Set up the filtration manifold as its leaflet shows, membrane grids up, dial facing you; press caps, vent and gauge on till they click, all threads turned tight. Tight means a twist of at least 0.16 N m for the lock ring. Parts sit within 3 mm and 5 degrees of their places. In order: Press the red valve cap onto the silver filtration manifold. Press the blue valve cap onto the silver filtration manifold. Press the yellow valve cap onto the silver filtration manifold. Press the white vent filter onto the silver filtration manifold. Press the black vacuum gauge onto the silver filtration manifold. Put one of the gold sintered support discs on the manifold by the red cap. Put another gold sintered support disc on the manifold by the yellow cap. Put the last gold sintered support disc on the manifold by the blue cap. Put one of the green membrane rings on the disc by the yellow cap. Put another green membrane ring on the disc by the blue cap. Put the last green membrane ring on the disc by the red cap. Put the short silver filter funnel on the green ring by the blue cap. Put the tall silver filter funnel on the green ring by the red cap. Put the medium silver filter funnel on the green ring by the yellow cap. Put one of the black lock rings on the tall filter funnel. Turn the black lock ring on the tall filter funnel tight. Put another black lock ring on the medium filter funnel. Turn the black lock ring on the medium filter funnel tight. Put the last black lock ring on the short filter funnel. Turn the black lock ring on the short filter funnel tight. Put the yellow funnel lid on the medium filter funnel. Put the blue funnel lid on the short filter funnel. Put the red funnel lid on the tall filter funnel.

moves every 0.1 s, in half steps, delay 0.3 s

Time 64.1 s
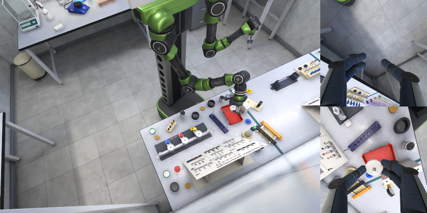C560 R590762385500600501499499600032t500475645i512525647m488524647e524753431 L657767546519598505529489595034t500526645i512475646m488475646e571763523

R382526420500508500500
R391532426500508500500
R409540440500508502500
R428546454500508502500
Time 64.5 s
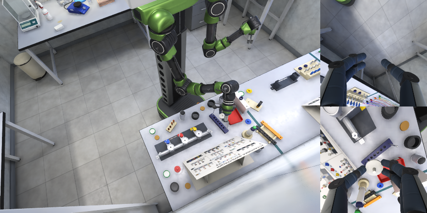C560 R572765372499600501503499600032t500475645i512525647m488524647e513757429 L657767546519598505529489595034t500526645i512475646m488475646e571763523

R453544470500508502500
R471538482
R487526493
R494514499498502500500
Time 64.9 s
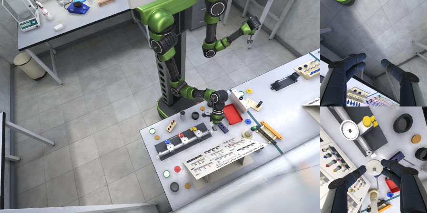C560 R557771361499600502507499600032t500475645i512525647m488524647e505759429 L657767546519598505529489595034t500526645i512475646m488475646e571763523

hold
R498500502
hold
hold
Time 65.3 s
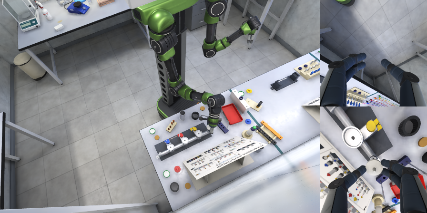C560 R554776359499600501510499600032t500475645i512525647m488524647e503760431 L657767546519598505529489595034t500526645i512475646m488475646e571763523

R498508498498500502500
R497516497497500503500
R497528497
R496532499
R498528500
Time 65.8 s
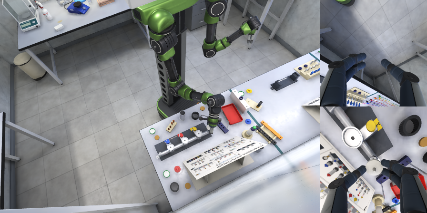C560 R554776359499600501510499599032t500475645i512525647m488524647e502760431 L657767546519598505529489595034t500526645i512475646m488475646e571763523

R498520500
hold
R498506500
hold
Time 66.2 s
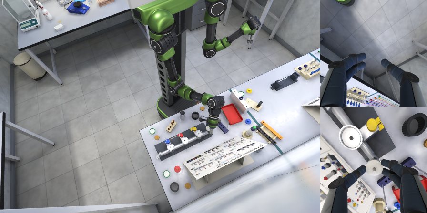C560 R554781359497600500510501600032t500475645i512525647m488524646e501760432 L657767546519598505529489595034t500526645i512475646m488475646e571763523

hold
hold
Rt500517494i500485495m500486496
Rt500529487i500476491m500476491
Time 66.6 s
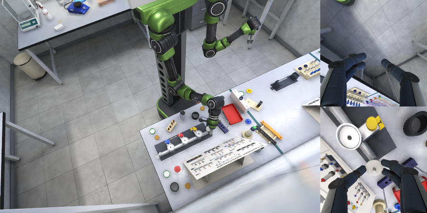C560 R554782359497600500510500600032t500475645i512525647m488524646e501760433 L657767546519598505529489595034t500526645i512475646m488475646e571763523

R498502500t500535482i500470488m500471488
R498506500i500470487m500471488
R498508502
R496512501i500469487m500470488
R496514501
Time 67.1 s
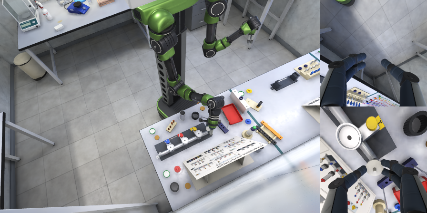C560 R554782359497600500510500600030t500477644i512525646m488524646e501760433 L657767546519598505529489595034t500526645i512475646m488475646e571763523

R496518501
R496520501
R496524501
R496526501
